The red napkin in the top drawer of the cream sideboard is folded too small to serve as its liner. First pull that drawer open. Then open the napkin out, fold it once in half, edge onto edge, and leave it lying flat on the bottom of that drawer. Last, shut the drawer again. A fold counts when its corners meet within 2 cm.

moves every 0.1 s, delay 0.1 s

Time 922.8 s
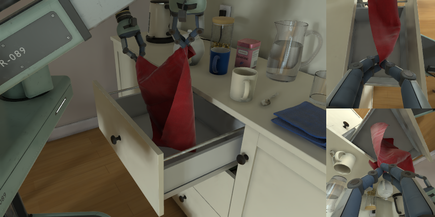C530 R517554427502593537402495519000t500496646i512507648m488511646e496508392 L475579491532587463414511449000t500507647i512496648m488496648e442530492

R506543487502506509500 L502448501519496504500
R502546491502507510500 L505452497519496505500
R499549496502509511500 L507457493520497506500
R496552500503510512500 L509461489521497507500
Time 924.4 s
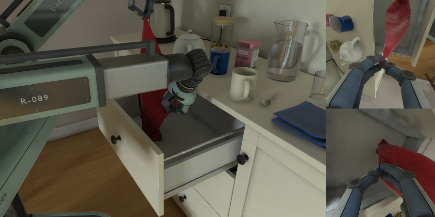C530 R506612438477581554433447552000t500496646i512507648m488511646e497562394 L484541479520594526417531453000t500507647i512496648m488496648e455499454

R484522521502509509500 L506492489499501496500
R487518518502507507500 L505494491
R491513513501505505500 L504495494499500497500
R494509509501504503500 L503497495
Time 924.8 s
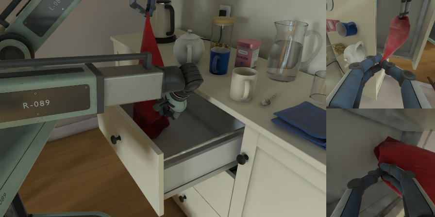C530 R501619445475577558444439557000t500496646i512507648m488511646e495569397 L486539476524594525418533454000t500507647i512496648m488496648e455498452

R496505505501502502500
hold
R499500500
hold
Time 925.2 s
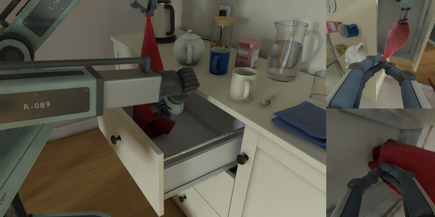C530 R499621447474576559447438557000t500496646i512507648m488511646e494571398 L487538475525594525418534453000t500507647i512496648m488496648e455498452

hold
hold
Rt500505497
Rt500498499i500500499m500502500
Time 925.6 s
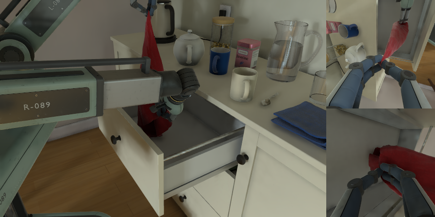C530 R499621447474576559447438557000t500496646i512507648m488511646e494571398 L487538475525594524418534453000t500507647i512496648m488496648e455498452

Rt500487499i500509499m500508500
Rt500481499i500515499m500511500
Rt500482500i500515500
Rt500490500i500509500
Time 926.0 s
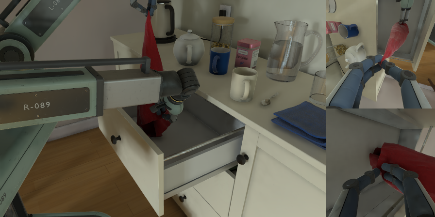C530 R499621447474576559447438557016t500484645i512516647m488518646e494571398 L487538475525594524418534453000t500507647i512496648m488496648e454498452

hold
hold
hold
hold
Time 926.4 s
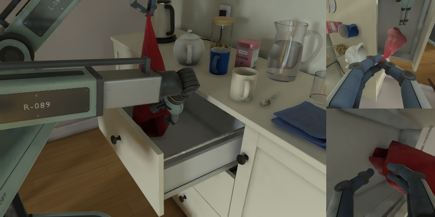C530 R499621447474576559447438557027t500477645i512522647m488522646e494571398 L487538475525594524418534453000t500507647i512496648m488496648e455498452

hold
hold
hold
hold
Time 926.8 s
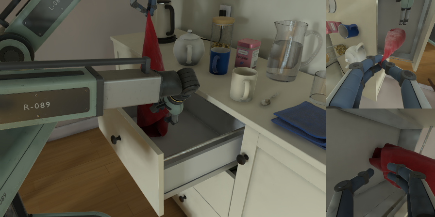C530 R499621447474576559447438557027t500477645i512522647m488522646e494571398 L487538475525594524418534453000t500507647i512496648m488496648e455498452

R501499499
R502499497500502501500
R504498494499503503500
R506498489498506506500
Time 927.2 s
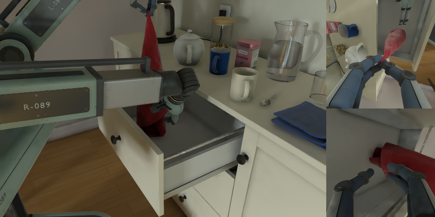C530 R500621446474576559448437558027t500477645i512522647m488522646e494571397 L487538475525594524418534453000t500507647i512496648m488496648e455498452

R509497485497508510500
R511496482496511513500
R512496480495514515500
R511496483494515516500
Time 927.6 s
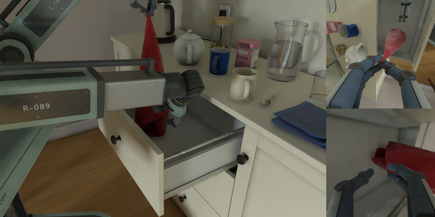C530 R502620442472575559460434564027t500477645i512522647m488522646e498571393 L487538475525594524418534453000t500507647i512496648m488496648e454498452

R509496486494516517500
R507497491494516518500
R505498493494516518500
R504498495494516519500
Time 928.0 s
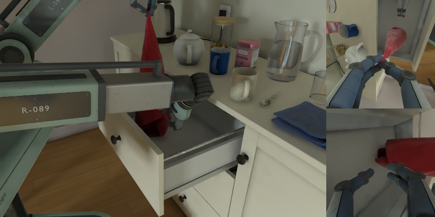C530 R505619437468573560488434574027t500477645i512522647m488522646e503571390 L487538475525594524418534453000t500507647i512496648m488496648e454498452

R503498497494517519500
R503498498494517519500
R502498497493517518500
R502498497493516518500
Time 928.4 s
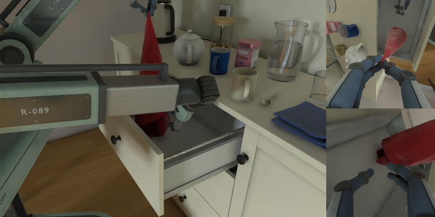C530 R506619437464570561512438578027t500477645i512522647m488522646e505572389 L487538475525594524418534453000t500507647i512496648m488496648e455498452

R502498497494516518500
R503499497494516518500
R503499497494517519500
R502498497494517519500
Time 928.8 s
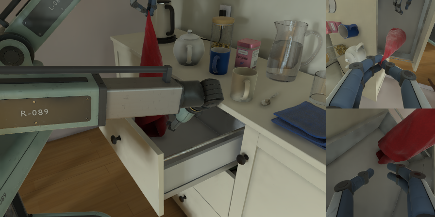C530 R507618436462567563538449577027t500477645i512522647m488522646e508574387 L487538475525594524418534453000t500507647i512496648m488496648e455498452

R502498497494517519500
R502498497494517518500
R503498497494516518500
R503498497494516518500
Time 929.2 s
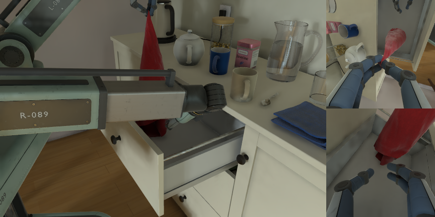C530 R507618435460564566561464571027t500477645i512522647m488522646e509575385 L487538475525594524418534453000t500507647i512496648m488496648e455498452

R502498498494516518500
R502498498494517518500
R502498498494516518500
R502498497494515516500
